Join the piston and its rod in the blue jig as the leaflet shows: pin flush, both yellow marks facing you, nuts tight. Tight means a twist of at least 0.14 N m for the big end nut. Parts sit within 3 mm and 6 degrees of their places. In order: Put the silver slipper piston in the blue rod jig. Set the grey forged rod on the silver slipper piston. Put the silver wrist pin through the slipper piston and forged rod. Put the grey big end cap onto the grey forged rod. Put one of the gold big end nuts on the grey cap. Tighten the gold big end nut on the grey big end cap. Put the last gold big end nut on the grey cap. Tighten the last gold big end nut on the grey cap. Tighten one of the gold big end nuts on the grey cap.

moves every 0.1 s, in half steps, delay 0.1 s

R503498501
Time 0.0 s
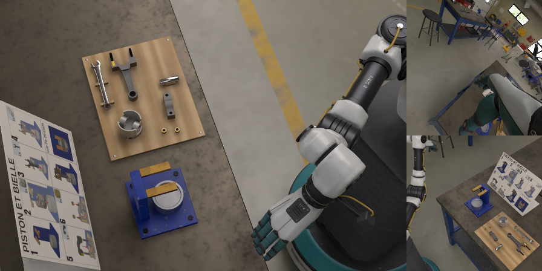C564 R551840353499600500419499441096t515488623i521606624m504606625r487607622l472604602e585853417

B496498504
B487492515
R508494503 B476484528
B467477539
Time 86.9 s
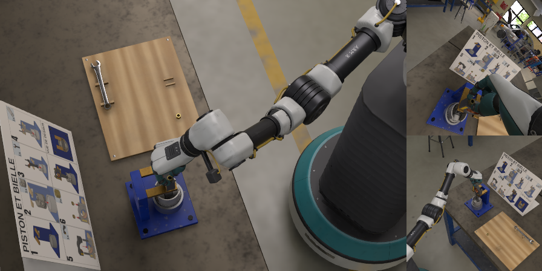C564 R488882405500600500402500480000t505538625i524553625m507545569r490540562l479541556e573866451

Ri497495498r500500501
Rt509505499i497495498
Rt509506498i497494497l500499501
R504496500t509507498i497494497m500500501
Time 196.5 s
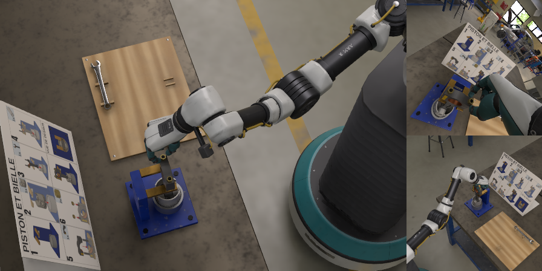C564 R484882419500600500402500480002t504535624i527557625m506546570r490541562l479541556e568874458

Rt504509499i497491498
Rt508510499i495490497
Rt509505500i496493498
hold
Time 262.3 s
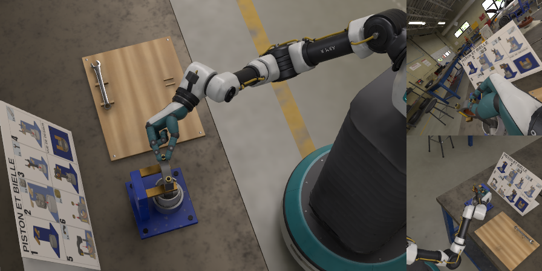C564 R484884420506524403400505495000t515536624i516557627m506545563r490543556l478542551e568912505

R503496501498506501500
hold
R503496501
hold
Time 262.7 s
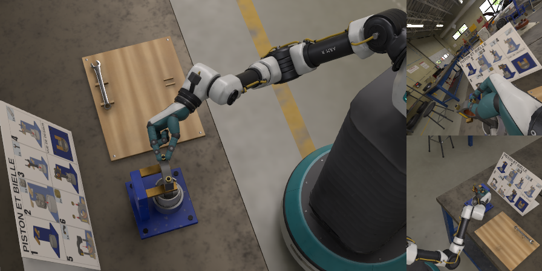C564 R484884420504523403400505497000t515536624i516557627m506545563r490543556l478542551e569912505

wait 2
R503496501501504502500
R503496501501506502500
R504496500500508500500
R504496500500510500500
R504496500500510500500
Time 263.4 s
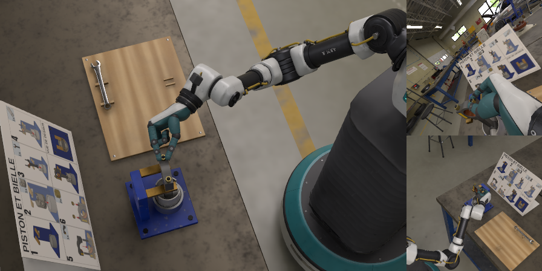C564 R484884420500524403400504501000t515536624i516557627m506545563r490543556l478542551e570914503

R504496500500510500500
R504496500500510500500t508532485
hold
R503496501500504500500
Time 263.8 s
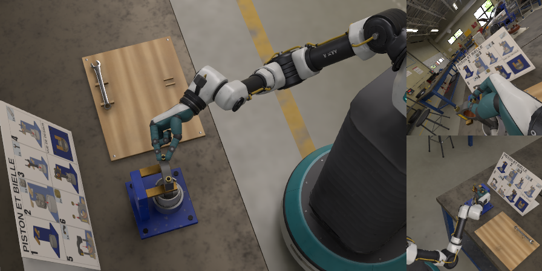C564 R485885420494524403400504507000t515536624i516557627m506545563r490543556l478542551e572916501

hold
hold
R503496501500498500500
R503496501500494500500
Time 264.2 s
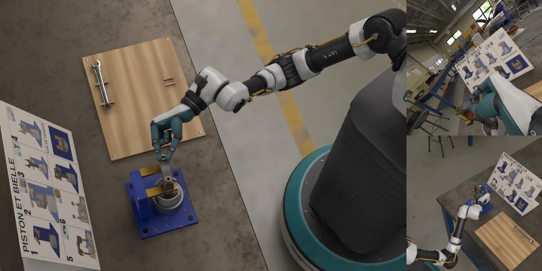C564 R485885420494524403400505507000t515536624i516557627m506545563r490543556l478542551e572915502

R501496502500490500500
R500496500501486502500
R500496500501484502500
R501496502500484500500
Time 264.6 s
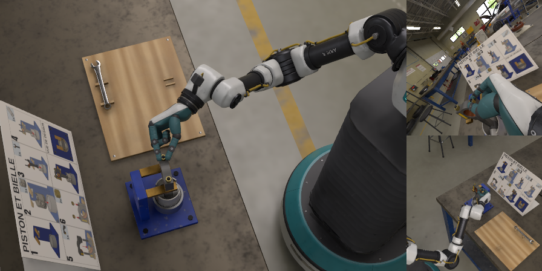C564 R484885420504524403400504497000t516536624i516557627m506545563r490543556l478542551e569912505

R501494502500486500500
R503494501500490500500t505525490i505471487
Rt502509497i501490497
R504492500500498500500t500499500i500501500
